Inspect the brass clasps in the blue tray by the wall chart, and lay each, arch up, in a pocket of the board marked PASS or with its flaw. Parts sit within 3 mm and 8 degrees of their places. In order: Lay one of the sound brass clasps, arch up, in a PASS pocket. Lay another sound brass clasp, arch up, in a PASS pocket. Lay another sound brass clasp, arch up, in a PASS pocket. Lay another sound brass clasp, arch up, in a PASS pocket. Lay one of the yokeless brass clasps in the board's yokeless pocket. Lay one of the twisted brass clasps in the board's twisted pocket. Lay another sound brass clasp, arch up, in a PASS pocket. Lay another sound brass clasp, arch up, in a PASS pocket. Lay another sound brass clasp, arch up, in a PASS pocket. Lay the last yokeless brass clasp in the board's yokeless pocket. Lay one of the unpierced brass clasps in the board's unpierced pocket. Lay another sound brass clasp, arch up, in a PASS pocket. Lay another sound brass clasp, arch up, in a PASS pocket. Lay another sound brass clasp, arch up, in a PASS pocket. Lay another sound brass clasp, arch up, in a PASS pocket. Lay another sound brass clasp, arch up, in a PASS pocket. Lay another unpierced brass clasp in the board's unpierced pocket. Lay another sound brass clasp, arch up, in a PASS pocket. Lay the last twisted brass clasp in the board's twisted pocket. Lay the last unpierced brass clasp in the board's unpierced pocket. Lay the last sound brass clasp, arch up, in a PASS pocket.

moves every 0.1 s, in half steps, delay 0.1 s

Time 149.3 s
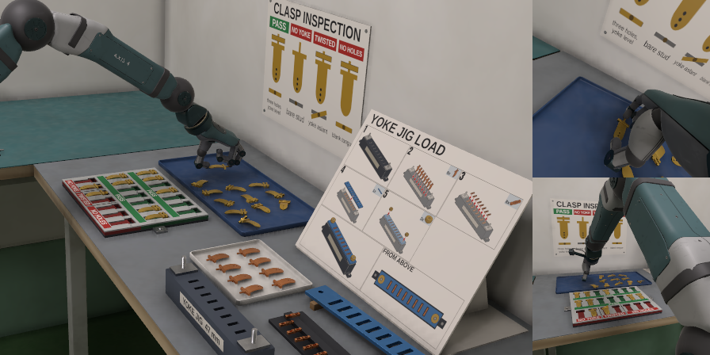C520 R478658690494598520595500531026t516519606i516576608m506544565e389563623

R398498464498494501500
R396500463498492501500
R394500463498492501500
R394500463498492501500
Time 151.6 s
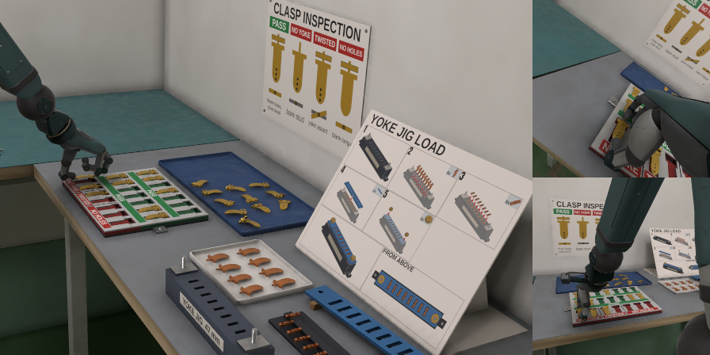C520 R409659665491598515586500551026t516519606i516576608m506544565e350541600

R500510500
R502506499t500502499
Rt500501500i500499500
R500502500t499499500i500501500
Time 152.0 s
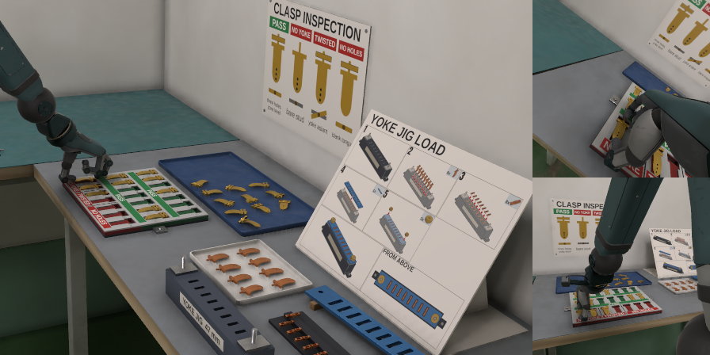C520 R409661665491599514585500552026t516519606i516576608m506544565e351541601

Rt499497501i500503500
hold
Rm500500502
hold
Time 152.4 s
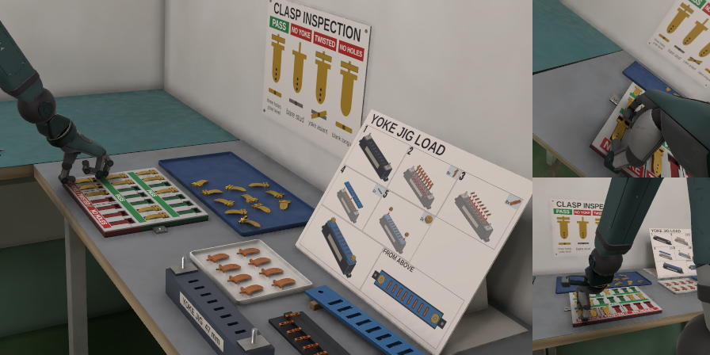C520 R409661665491599514585500552029t515517607i516578608m506544566e351541601

hold
R500490500
R502480499497498499500t500495504i499504506m500500501
R514466497496498499500t500491513i499513517m500500504
R532460495494502500500t500484516i499513516m500500505
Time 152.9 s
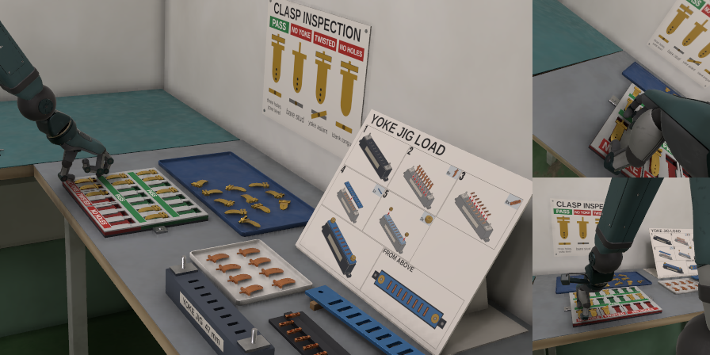C520 R410658665491599513585501553034t515514610i515582612m506544568e349540599

R561466491492506503500m500500505
R586478485492512503500t501491504i501504502
R602490481492514503500t500497501m500500502
R607496479492514503500t501498500i500502500
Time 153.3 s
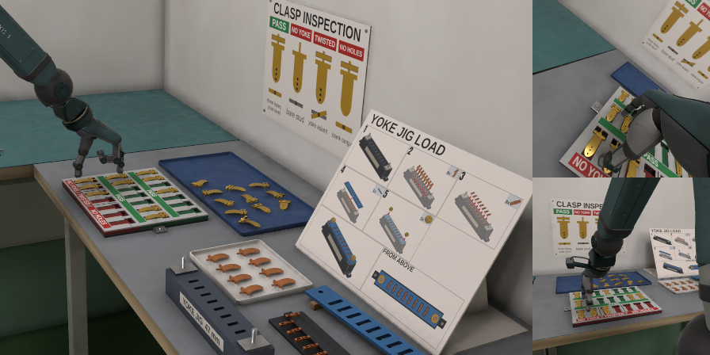C520 R423652662490599508588505548055t516499624i515595625m506544573e354541601

R611498478492512503500t499499500
R613498477492510503500
R611498478494510502500
R611498478494508502500
